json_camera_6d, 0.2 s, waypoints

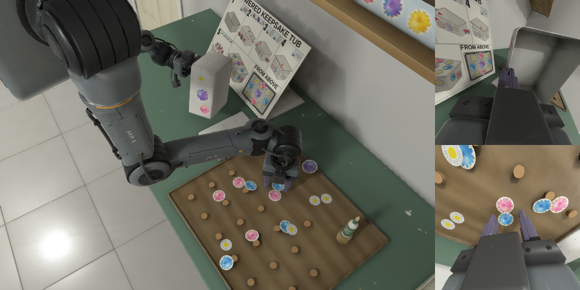R 178 119 1015, 1 60 80, -97 -17 15, 48. L -23 -242 1144, 85 41 -33, -52 53 -67, 2. Base. Camera 923, -1 -59 -81
{"right": {"position": [0.178, 0.119, 1.015], "rotation": [-0.228, 0.779, -0.584, -0.974, -0.175, 0.147], "gripper": 0.048}, "left": {"position": [-0.023, -0.242, 1.144], "rotation": [0.100, -0.741, -0.664, -0.517, 0.532, -0.671], "gripper": 0.002}, "base": [0.000, 0.000, 0.000]}

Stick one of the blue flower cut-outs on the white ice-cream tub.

{"right": {"position": [0.187, 0.117, 1.029], "rotation": [-0.219, 0.791, -0.571, -0.976, -0.170, 0.139], "gripper": 0.048}, "left": {"position": [-0.020, -0.250, 1.137], "rotation": [0.022, -0.650, -0.759, -0.527, 0.637, -0.562], "gripper": 0.000}, "base": [0.000, 0.000, 0.000]}
